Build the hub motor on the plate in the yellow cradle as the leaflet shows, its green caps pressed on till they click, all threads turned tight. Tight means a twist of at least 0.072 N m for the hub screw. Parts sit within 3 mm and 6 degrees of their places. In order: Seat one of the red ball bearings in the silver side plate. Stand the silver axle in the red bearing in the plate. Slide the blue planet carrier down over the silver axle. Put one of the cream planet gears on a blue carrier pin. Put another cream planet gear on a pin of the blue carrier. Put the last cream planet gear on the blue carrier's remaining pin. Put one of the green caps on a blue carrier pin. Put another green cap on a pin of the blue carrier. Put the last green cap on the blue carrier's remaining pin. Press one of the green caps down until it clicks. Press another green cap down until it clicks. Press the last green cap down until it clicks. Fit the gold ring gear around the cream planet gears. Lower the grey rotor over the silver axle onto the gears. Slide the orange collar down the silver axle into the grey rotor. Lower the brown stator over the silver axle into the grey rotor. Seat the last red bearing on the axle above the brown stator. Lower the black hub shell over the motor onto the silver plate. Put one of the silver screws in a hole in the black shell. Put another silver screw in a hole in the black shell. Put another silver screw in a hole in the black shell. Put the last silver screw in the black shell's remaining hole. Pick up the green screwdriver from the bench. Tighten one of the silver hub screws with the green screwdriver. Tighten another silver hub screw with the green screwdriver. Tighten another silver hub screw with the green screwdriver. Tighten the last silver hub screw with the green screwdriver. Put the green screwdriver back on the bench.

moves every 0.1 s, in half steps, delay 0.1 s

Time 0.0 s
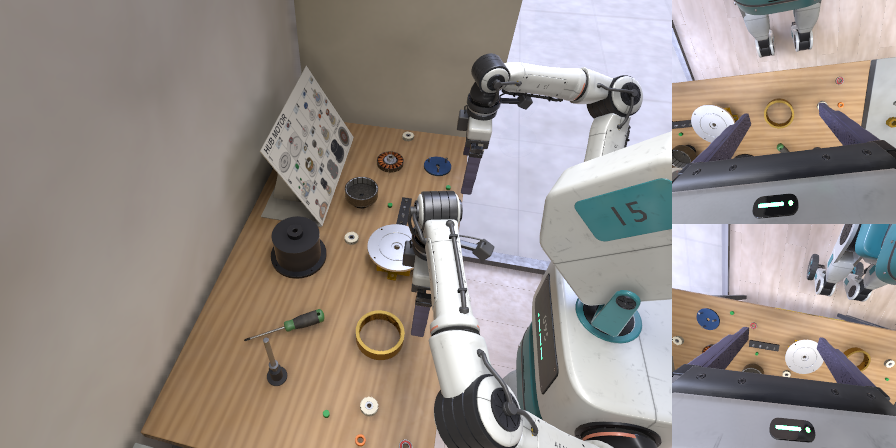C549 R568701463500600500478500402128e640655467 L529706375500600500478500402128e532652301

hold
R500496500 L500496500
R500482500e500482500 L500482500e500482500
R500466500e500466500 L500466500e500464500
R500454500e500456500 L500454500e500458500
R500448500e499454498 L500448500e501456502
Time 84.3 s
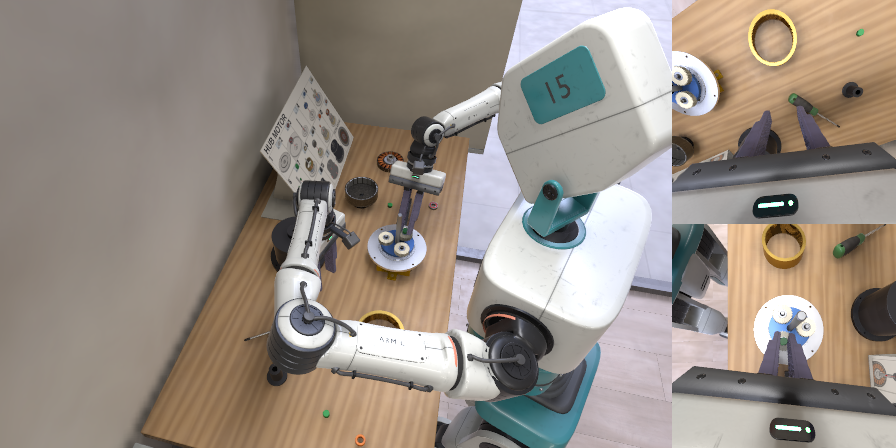C549 R531739449483591463409500541014e612669503 L479727406500600500446500416048e476653331

hold
hold
hold
R500490500e499486498 L501502490500502500487
R500472500e502482499 L502508471
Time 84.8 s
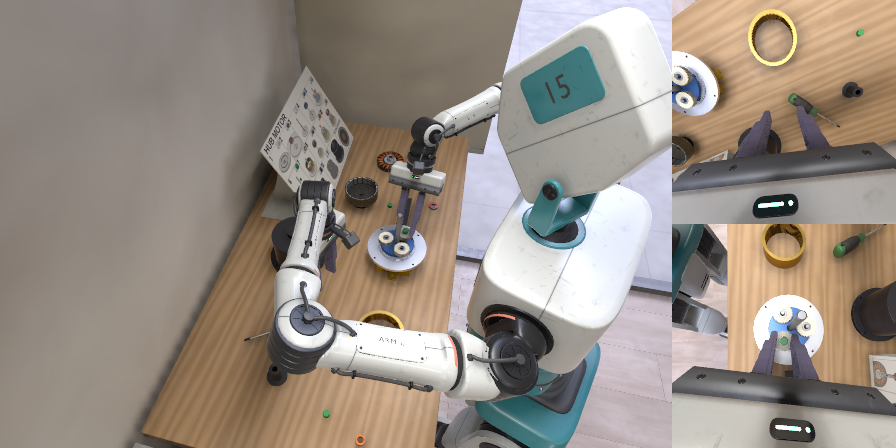C549 R531739449483591463409500541025e612669503 L479727406500600500446500416048e476653331

R498452499e504482499 L501514451499502498500
R499436498e501474496 L501518434497504495500
R500432500 L502524418495506495500
R500434500 L503528405495508495500
R501446504501500498500 L505530400494510492500e513522414
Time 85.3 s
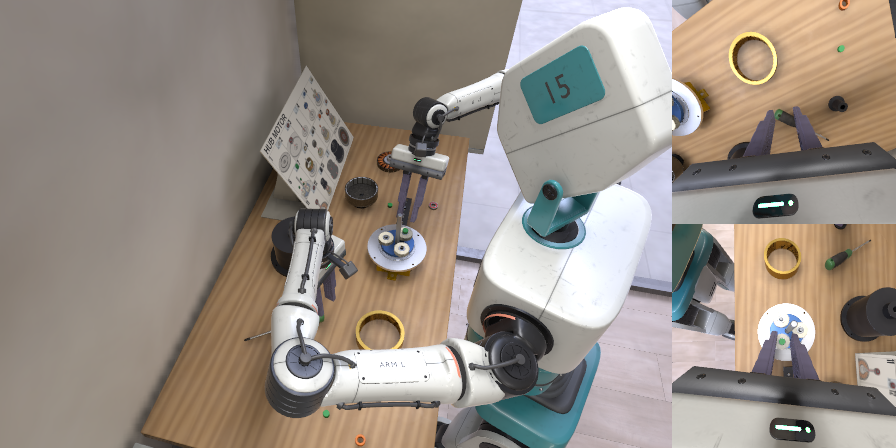C549 R531724449483591463409500542025e613663502 L480732388503600498443500418035e475656317

R499460512502500499500 L505532398492510490500e519524416
R498478529505500497500 L505536400492510492500e523526423
R497492549507500496500 L505538400492512492500
R497504572512500495500 L504538404492512492500
R497514588519500493500 L504542410492510492500
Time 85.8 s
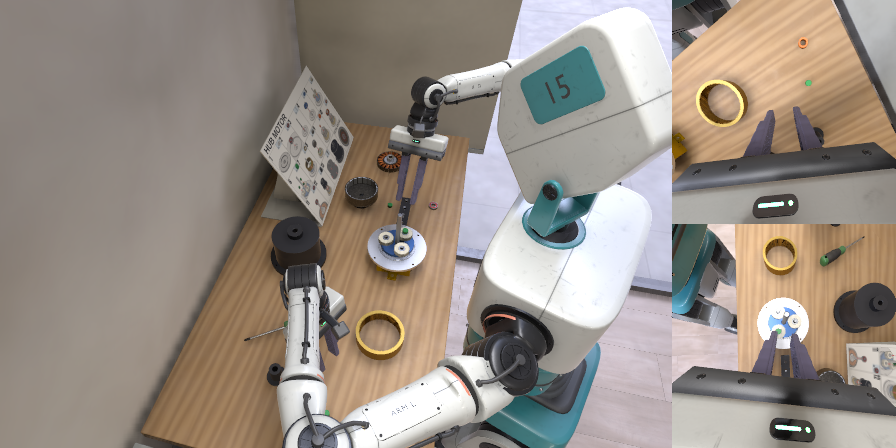C549 R531717458485593467409500542025e613659502 L481742360510599492434501425035e481664294

R496520598522500489500 L503544420491508494500
R496522605524500490500 L503544437493506496500
R496524605524500490500e483490495 L501540457497504497500
R497524603524500490500 L501536475
R497522595523500492500 L499526487498502499500
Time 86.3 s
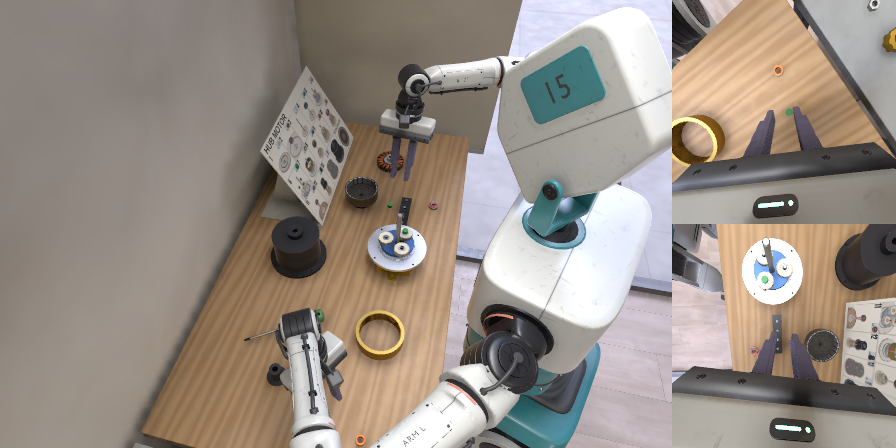C549 R530722486494599486409501541025e610659501 L481754343515598486430501429035e488672280

R496520582519500493500 L499512496
R499516566514500494500
R497512547509500496500
R498508531506500500500
hold
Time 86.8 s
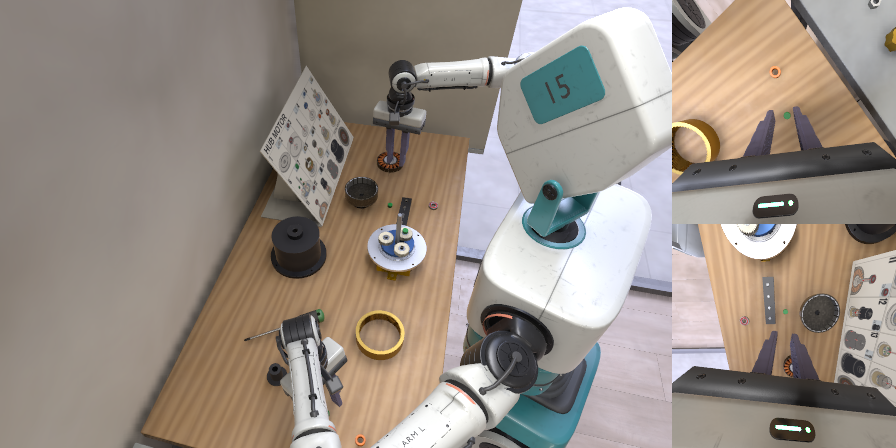C549 R530727503500600499409501541025e605659500 L481756341515598485429500429035e488673280

hold
hold
L494516498
L491532495
L495534496
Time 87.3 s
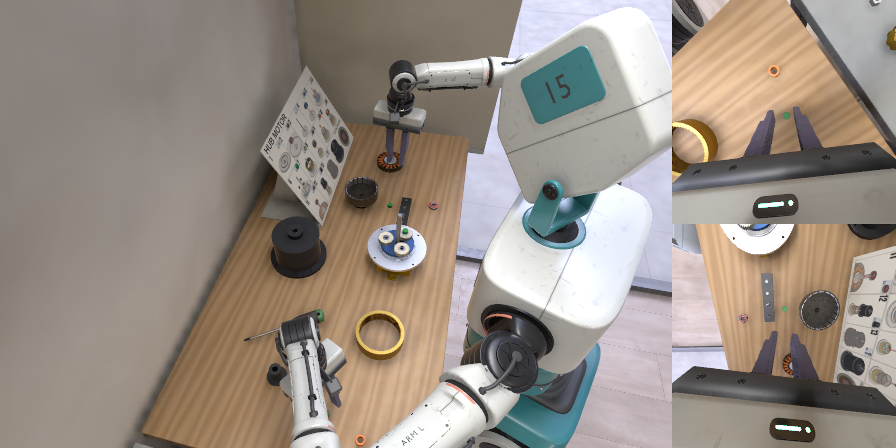C549 R530727505500600500409500541025e605659501 L480759341515598485429500429035e488673280

L500528500
L500516500
hold
hold
L500500500500500500465
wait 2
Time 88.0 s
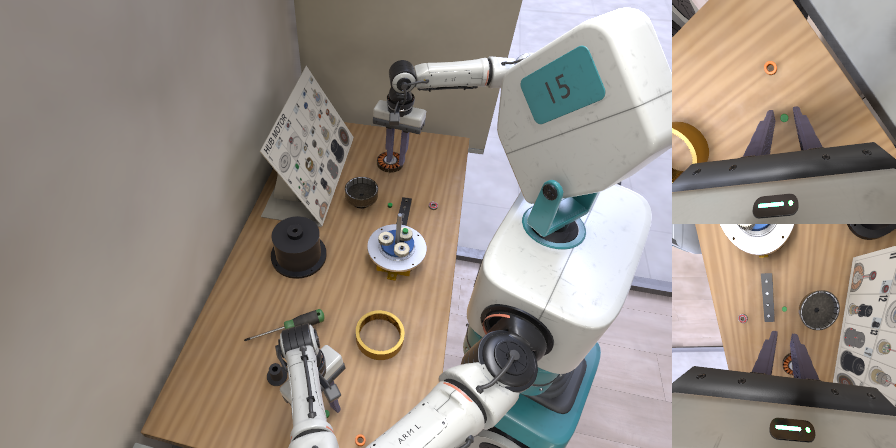C549 R530727505500600500409500541025e605659501 L480764341515598485429500429035e487674281

hold
hold
hold
L500496500
L500484500
L503468505
